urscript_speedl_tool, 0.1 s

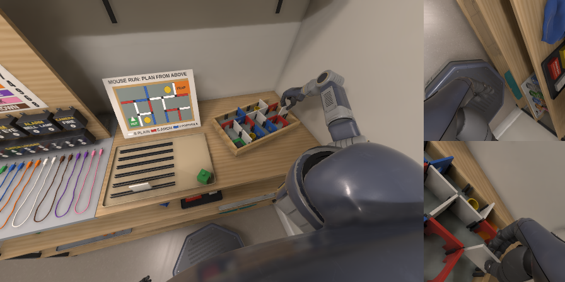R 404 496 615, 14 99 8, -53 0 85, 4, tips 15 37 124, 24 56 125, 7 55 126, -10 41 64, -21 39 58. L -257 780 -120, 87 14 47, 31 -90 -30, 96, tips 15 12 123, 21 -106 124, 4 -106 125, -13 -107 122, -28 -104 102. Base. Head -25 52. Camera 1466, 0 79 61, 100 0 0

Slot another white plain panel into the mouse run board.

speedl(in_tool([-0.012, -0.008, 0.016, 0.00, 0.00, 0.00]), a=5) # right
rq_move(254) # right
set_thumb([0.000, 0.000, 0.000]) # right
set_index([0.000, 0.000, 0.000]) # right
set_middle([0.000, 0.000, 0.000]) # right
set_ring([0.000, 0.000, 0.000]) # right
set_little([0.000, 0.000, 0.000]) # right
speedl(in_tool([0.000, 0.000, 0.000, 0.00, 0.00, 0.00]), a=5) # left
rq_move(0) # left
set_thumb([0.000, 0.000, 0.000]) # left
set_index([0.000, 0.000, 0.000]) # left
set_middle([0.000, 0.000, 0.000]) # left
set_ring([0.000, 0.000, 0.000]) # left
set_little([0.000, 0.000, 0.000]) # left
set_base([0.000, 0.000, 0.00])
set_head([0.00, 0.00])
